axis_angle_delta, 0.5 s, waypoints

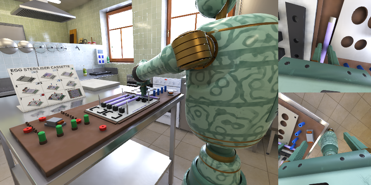R 424 -338 212, 0 0 -100, -57 -82 0, 110. L 552 -32 44, 1 -1 -100, 17 -99 1, 19. Base. Camera -160 669 323, 71 -65 -26, -68 -73 -3

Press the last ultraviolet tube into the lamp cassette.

right position: 0.1 0.0 0.0; rotation: 0.41 0.91 -0.05 0.1
left position: -0.2 0.0 2.2; rotation: 0.02 0.02 1.00 24.4; gripper: 1.9
base: 0.0 0.0 0.0
